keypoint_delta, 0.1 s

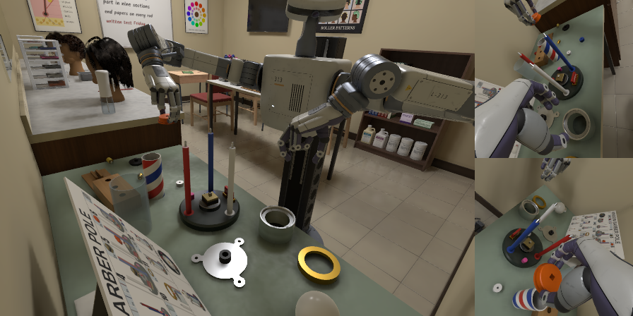R -194 210 698, -5 100 -4, 66 0 -75, 43, tips 15 17 124, 24 74 126, 6 75 126, -10 42 56, -22 41 51. L 168 246 532, 0 100 0, 96 0 -26, 49, tips 16 -15 124, 24 -79 125, 6 -79 126, -10 -40 66, -22 -39 59. Base. Camera 470, 2 44 90, 100 -5 0

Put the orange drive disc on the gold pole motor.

R544496464508500487491500512t501515497i499492499m500491498r500500500l501500501 L500500500500500500500500500t500500500i500500500m500500500r500500499l500501499
